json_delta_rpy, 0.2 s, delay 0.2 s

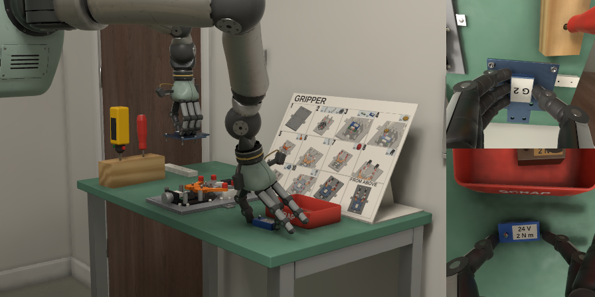R 487 -356 20, 27 2 -96, 7 -100 0, 62, tips 0 -41 145, 23 102 129, 0 39 147, -23 102 129. L 658 167 153, -1 0 -100, 5 100 0, 29, tips 0 25 145, 23 -21 147, 0 -22 146, -23 -22 146. Base. Camera -473 -1365 414, 63 76 -17, 77 -64 0

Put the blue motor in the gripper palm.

{"right": {"grip": 0.32, "thumb": {"thumb_x": 0.0, "thumb_y": 2.4, "thumb_z": -0.8}, "middle": {"middle_x": 0.0, "middle_y": -6.3, "middle_z": -1.9}, "ring": {"ring_x": 0.0, "ring_y": -1.8, "ring_z": 1.8}}, "left": {"grip": 0.11}}
